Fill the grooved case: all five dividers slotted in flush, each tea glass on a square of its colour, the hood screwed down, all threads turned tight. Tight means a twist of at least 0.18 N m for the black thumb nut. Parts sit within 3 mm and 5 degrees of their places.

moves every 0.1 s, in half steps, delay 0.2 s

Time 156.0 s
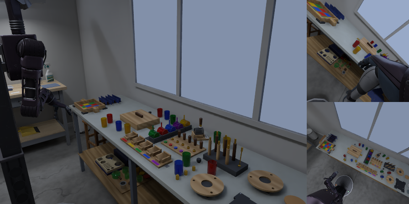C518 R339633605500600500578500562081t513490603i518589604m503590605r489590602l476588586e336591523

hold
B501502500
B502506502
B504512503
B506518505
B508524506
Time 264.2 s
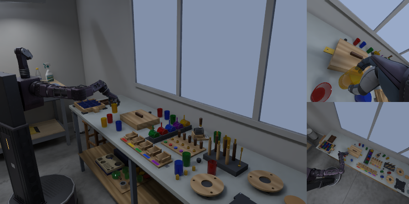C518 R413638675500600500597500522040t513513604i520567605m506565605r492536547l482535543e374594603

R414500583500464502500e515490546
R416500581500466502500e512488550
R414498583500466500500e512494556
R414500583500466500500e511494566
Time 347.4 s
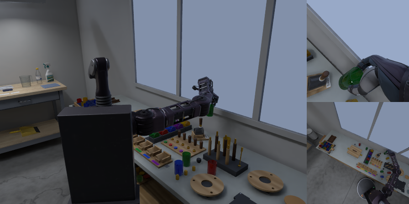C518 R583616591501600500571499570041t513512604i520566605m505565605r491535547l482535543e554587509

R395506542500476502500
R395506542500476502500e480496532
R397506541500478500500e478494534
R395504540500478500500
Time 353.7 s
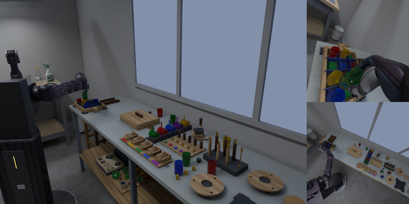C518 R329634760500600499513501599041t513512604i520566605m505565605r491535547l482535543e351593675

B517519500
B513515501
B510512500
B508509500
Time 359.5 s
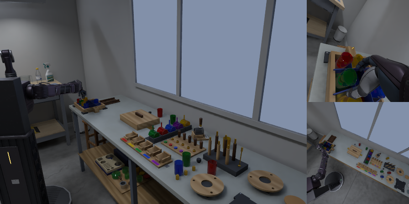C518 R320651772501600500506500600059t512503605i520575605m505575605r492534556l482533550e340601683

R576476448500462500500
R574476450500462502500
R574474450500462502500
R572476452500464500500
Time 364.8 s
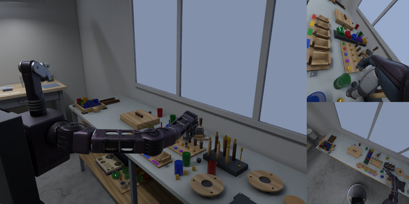C518 R540641516500600500516500599059t512503605i520575605m505575605r492534556l482533550e495600443

R498526504
R497550508
R497564510500498500500
R495560507
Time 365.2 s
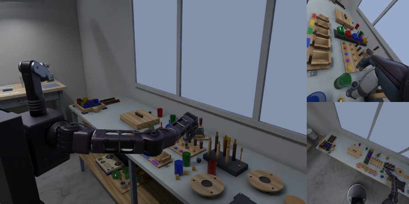C518 R540644516500600500516500599059t512503605i520575605m505575605r492534556l482533550e495602444

R497540506
R498518502
R496504502
hold
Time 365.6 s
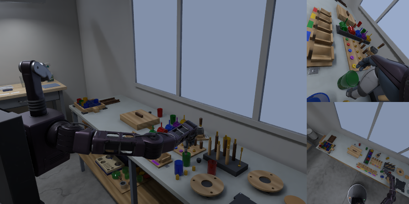C518 R540655518499600500515500599059t512503605i520575605m505575605r492534556l482533550e494606446

hold
hold
R502504502t500499500i500502500m500502500
R503512506
R503522508498500498500
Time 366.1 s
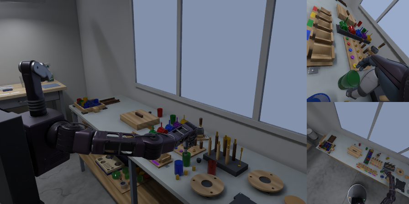C518 R540656518500600500515500599059t512503605i520575605m505575605r492534556l482533550e494607447

R502528504
R500526502
R498520500
R498510500
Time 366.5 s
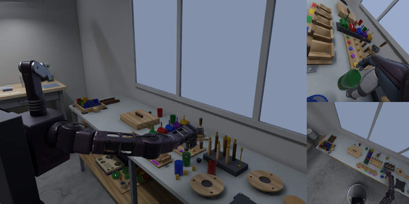C518 R541661519500600499515501599061t512503605i520576605m505577605r492534556l482533550e493609450

hold
hold
hold
R496500500t500505500i500495500m500495500
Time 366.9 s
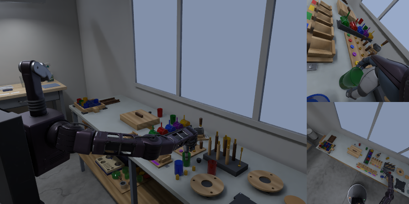C518 R541663520500600500515500599061t512503605i520576605m505577605r492534556l482533550e493610451

hold
Ri500495500m500495500
Rt500504500i500495500m500495500
Rt500504500i500495500m500495500
Rt500504500i500495500m500495500
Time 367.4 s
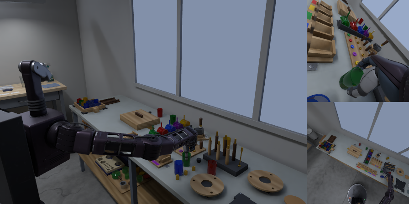C518 R541663520500600500515500599050t512508605i520570605m505571605r492534556l482533550e493610451

Rt500504500i500495500m500495500
Rt500504500i500495500m500495500
Rt500501500i500499500m500499500
Rt501507499i500498500m500498499r500500499l500500499
Rt501514498i499496499m500495498r500500497l500500498
Rt501516498i499493499m500493498l501500498
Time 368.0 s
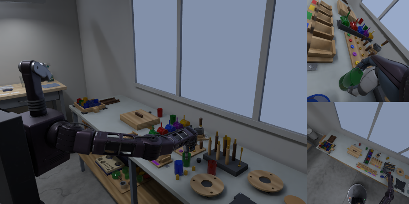C518 R541663520500600500515500599043t512510605i520565605m505566606r492534556l482533550e493610451

Rl501500498
Rt501516498i499491499m500491498r500500498l501500498
Rr500500498
Rr500500498l500500498
hold
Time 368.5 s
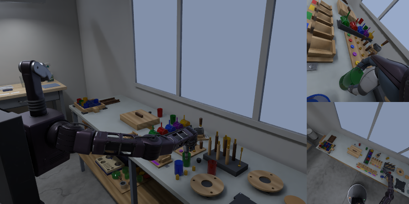C518 R541663520500600500515500599040t513512605i520565605m505565605r492533551l483533546e493610451

R498490500t500516497r500500498l500500498
R498476500
R494454499
R490430503r500501498l500501499
R481416510502504500500
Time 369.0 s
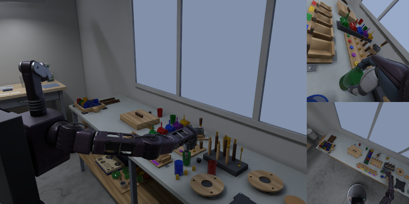C518 R541659520501600499515500599040t512512604i520565605m505565605r492533549l482533544e493608450

R469414521502510500500e510458483
R452426531500514500500
R437442543500518500500
R423460554500522500500
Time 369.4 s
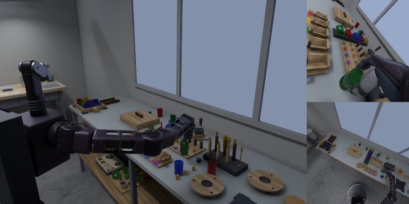C518 R536643524501600500521500598040t512512604i520565605m505565605r492534548l482534544e495600446

R417478561500526502500
R412488562502526502500
R410496562502526500500
R410496562500528500500e492492551
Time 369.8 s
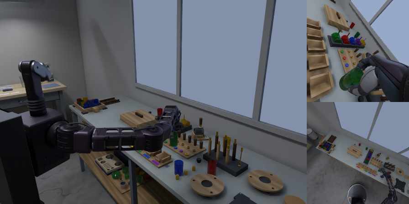C518 R520638535500600500537500593040t512512604i520565605m505565605r492534548l482534544e495598449

R410496562500528502500
R413494561502526502500
R413496561502526500500
R415496561500526500500e473476575
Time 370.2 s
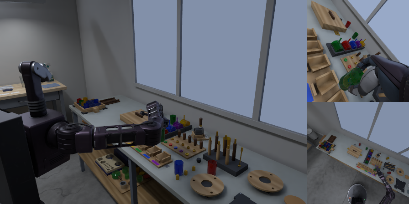C518 R502637548500600500553500584040t512512604i520565605m505565605r492534548l482534544e492597460

R417496559500526500500e469458577
R432496547500522500500
R450496533500514500500
R474500517500508500500
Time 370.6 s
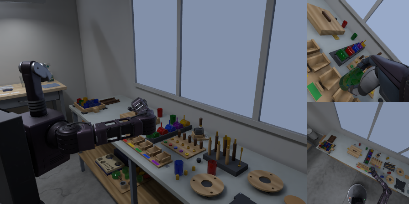C518 R487637559500600500566500575040t512512604i520565605m505565605r492534548l482534544e488593472

R489498507
hold
hold
B501501501
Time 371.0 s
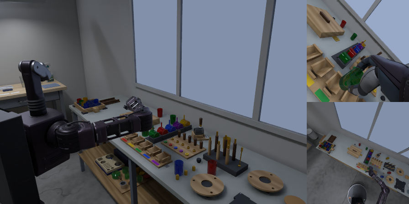C518 R483637562500600500570500571040t512512604i520565605m505565605r492534548l482534544e484592479

B505503503
B511507507
B517511511
B523515515
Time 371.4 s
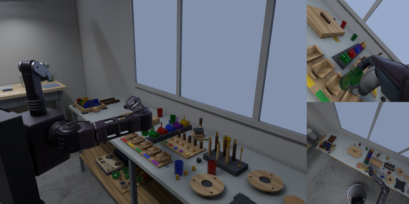C518 R482636565500600501569500572040t512512604i520565605m505565605r492534548l482534544e484592483

B528518519
B533522522
R498500502 B537524525
B541527528
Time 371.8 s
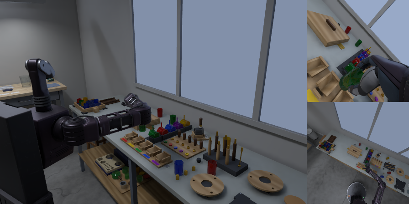C518 R475637586500600500565500576040t512512604i520565605m505565605r492534548l482534544e482592503

B545530530
B549533533
B552535535
B554537537
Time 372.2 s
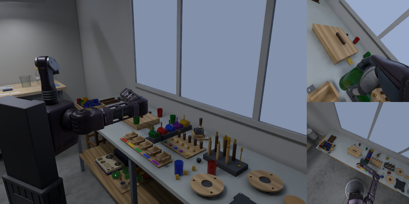C518 R462637618500600500558500581040t512512604i520565605m505565605r492534548l482534544e476592536

B557539538
B558540539
B558539540
B559540541
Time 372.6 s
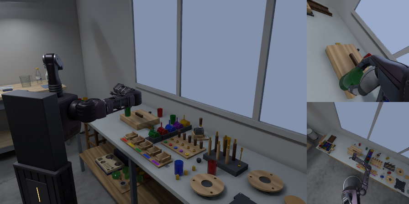C518 R440637657500600500548500588040t512512604i520565605m505565605r492534548l482534544e464592577

B560540540
B560541540
B558539539
B555538538
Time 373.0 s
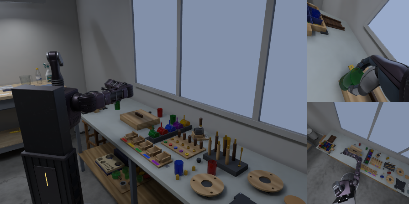C518 R413637695500600500537500593040t512512604i520565605m505565605r492534548l482534544e446592619

B553537537
B551535534
B549532532
B544529530
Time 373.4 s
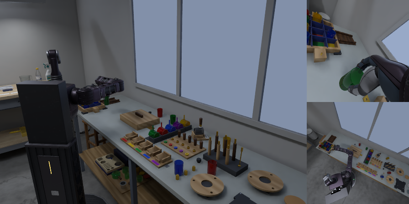C518 R387637723500600500528500596040t512512604i520565605m505565605r492534548l482534544e431592646

B540527528
B536524524
B532521521
B526517517
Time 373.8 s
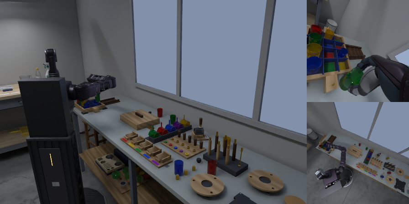C518 R360637748500600500518500598040t512512604i520565605m505565605r492534548l482534544e408592680

B521513514
B515509510
B509506507
B504503503
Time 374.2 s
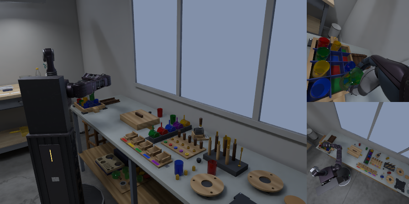C518 R347637758500600500514500599040t512512604i520565605m505565605r492534548l482534544e399592690

hold
hold
hold
hold
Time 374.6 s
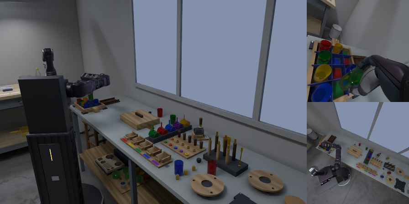C518 R345636759500600500513500599040t512512604i520565605m505565605r492534548l482534544e396592694

hold
hold
hold
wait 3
R504512496e506498499
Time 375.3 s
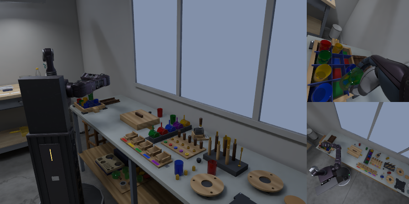C518 R345637759500600500513500599040t512512604i520565605m505565605r492534548l482534544e396592694

R509526495e510498497
R511546495e508506497
R509560495
R504570496
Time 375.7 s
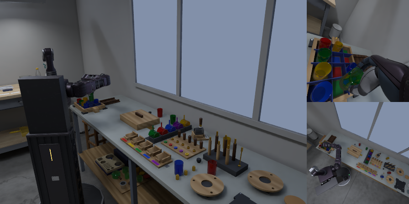C518 R347642759500600500513500599040t512512604i520565605m505565605r492534548l482534544e397592693

R500568498
R496560498
R498550498
R498534498
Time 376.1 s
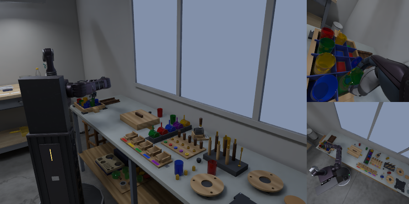C518 R347656759500600500513500599040t512512604i520565605m505565605r492534548l482534544e397600693

R498520498
R498510498
hold
Ri500492499m500493499r500501499l500501499
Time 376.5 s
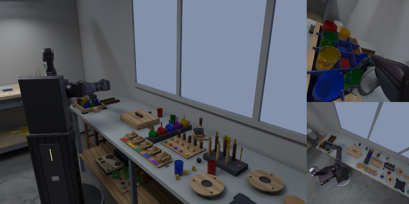C518 R347661759500600500513500599040t512512604i520565605m505565605r492534548l482534544e396603693

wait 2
R498500498t500508499i499496499m500496499
R498502498t500499500i499500500m500499500r500499501l500499501
Rt500498500i500502500m500502500
Rt500496500i500504500m500504500
Rt500492500i500510500m500509500r500500501l500500501
Rt500493500r500500502l501499503
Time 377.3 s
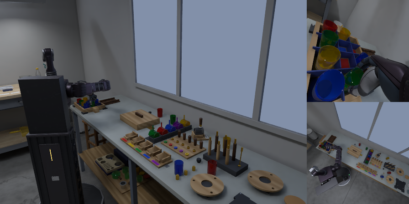C518 R347661759500600500513500599043t512510604i520566605m505566605r492534548l482534543e396603693

Rt500496500i500505500r500500504
Rl500499504
Rt501501500l500500503
Rr500500502
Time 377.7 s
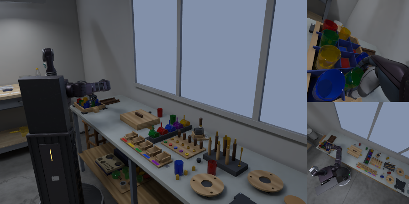C518 R347662759500600500513500599059t512503604i520575605m505574605r492534550l482533546e396603693

hold
R498490498r500500502l500500501
R498472498l500500501
R511458495500502500500r499500502
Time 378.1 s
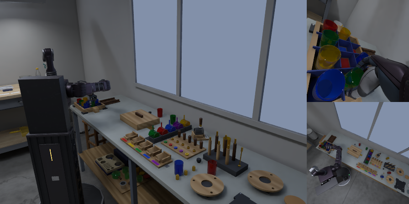C518 R347661759500600500513500599058t513504604i520575605m505575605r492534554l482533549e396603693

R532450487500506500500e531470489
R561460477500512500500r500500501e553470478
R586476468500516500500
R603490463500518500500
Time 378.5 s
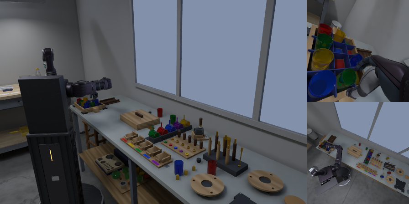C518 R354653757500600500517500598058t513504604i520575605m505575605r491534555l482533550e403598690

R607496462500520500500
R607498462500522500500
R607496462498520500500e567490441
R609496462498520498500
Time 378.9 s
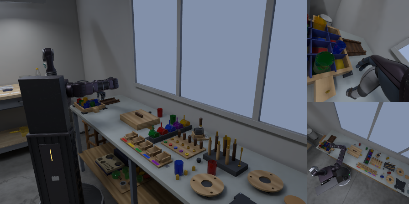C518 R376652749499600501531499595058t513504604i520575605m505575605r492534555l482533550e418597680

R609496462500522498500
R607496462500522500500
R607496462500520500500
R605496462498520500500
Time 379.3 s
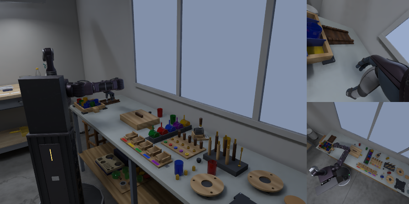C518 R399651741500600501545500589058t513504604i520575605m505575605r492534555l482533550e430596667

R607496462498522498500
R609496462500522498500
R609496462500522500500
R609496462500522500500
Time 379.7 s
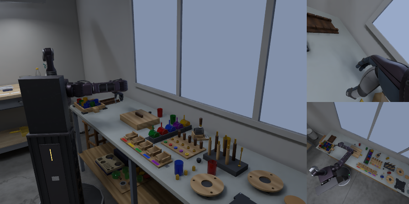C518 R421650734500600500558500582058t513504604i520575605m505575605r492534555l482533550e438595654

R607496464500522500500
R605496464500520498500
R607494462500520498500
R607496462500522498500
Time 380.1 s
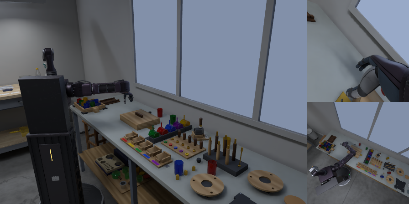C518 R444650726500600500569500572058t513504604i520575605m505575605r492534555l482533550e442594643

R607496464500522500500
R607496464500522500500
R609496462500520498500
R609496462500520498500
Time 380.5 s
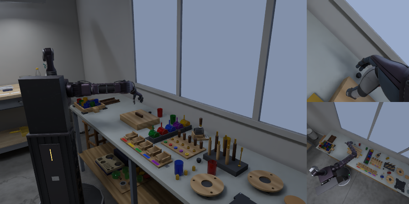C518 R466649719500600500580500560058t513504604i520575605m505575605r492534555l482533550e444594637

R609494462500522498500
R607494464500522500500
R605496464500520498500
R598504467500518498500
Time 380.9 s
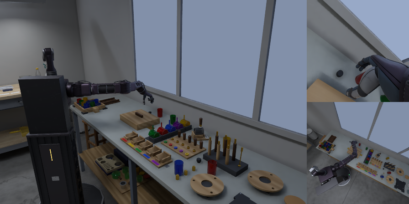C518 R486649712500600500587500550058t513504604i520575605m505575605r492534555l482533550e444594636

R588518470500516498500
R563528479500512498500e486514555
R531534489
R510526497500504498500
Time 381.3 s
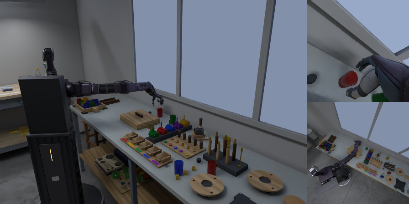C518 R507652704499600500593500538058t513504604i520575605m505575605r492534555l482533550e441596645

hold
R496502500
hold
hold
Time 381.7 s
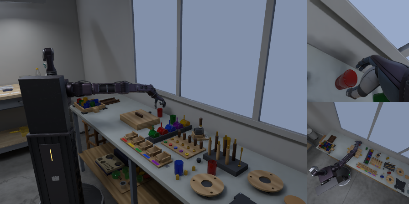C518 R509656704500600500593500536058t513504604i520575605m505575605r492534555l482533550e440598648

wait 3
R494498499
hold
R494498499
hold
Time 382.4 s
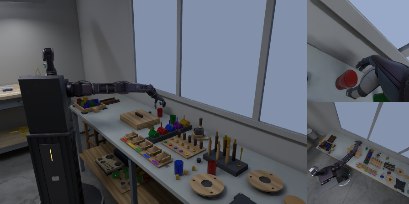C518 R509656704500600500593500536058t513504604i520575605m505575605r492534555l482533550e440598648

hold
hold
R498506500500498500500t500498500i500502500m500502500
R500514500
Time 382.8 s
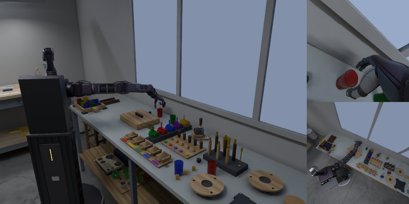C518 R509656704500600500593500536058t513504604i520575605m505575605r492534555l482533550e440598648

R498524502
R496526500
R496524500
R496518498
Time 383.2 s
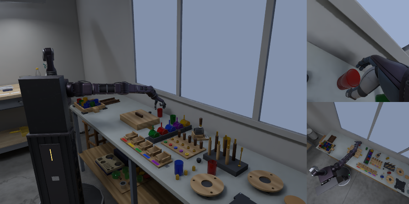C518 R509659705500600500593500537062t513502604i520577605m505577605r492534555l482533550e439599650

R496510498
hold
hold
hold
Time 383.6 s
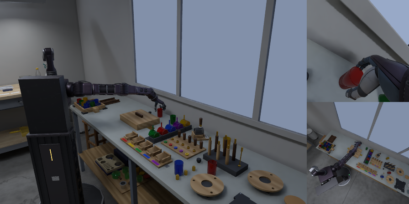C518 R509663705500600500593500537062t513502604i520577605m505577605r492534555l482533550e438602652

R496500500t500506500i500495500m500495500
hold
Ri500495500m500495500
Rt500505500i500495500m500495500
Rt500505500i500495500m500495500
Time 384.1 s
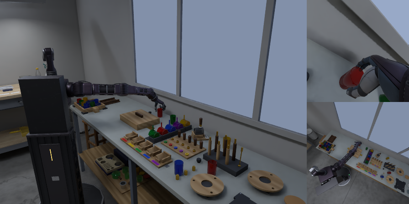C518 R509663705500600500593500537052t513507604i520572605m505572605r492534555l482533550e438602653

Ri500495500m500495500
Rt500504500i500495500m500495500
Rt500499500i500499500m500495500
Rt500501500m500499500
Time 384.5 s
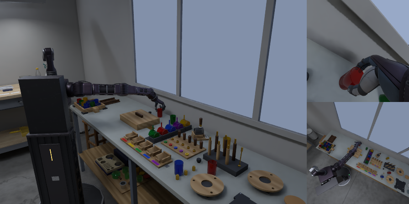C518 R509663705500600500593500537043t513511604i520567605m505567606r492534555l482533550e438602653

Rt500507500i499497500m500498499r500500499
Rt501514498i499494499m500496498r500500497l501500498
Rt501517498i499492499m500493498
Rt501515498
Rt501515498i499491499m500492499r500500498l501500498
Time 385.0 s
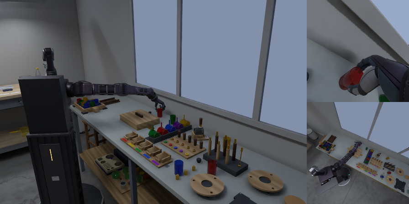C518 R509663705500600500593500537040t513513605i520566605m505566605r492534553l483533548e438602653

Rm500492498r500500498
Rt501515497r500500498l500500498
Rr500500498l500500498
R494488497
R494474497r500500498l500501498
R488450501
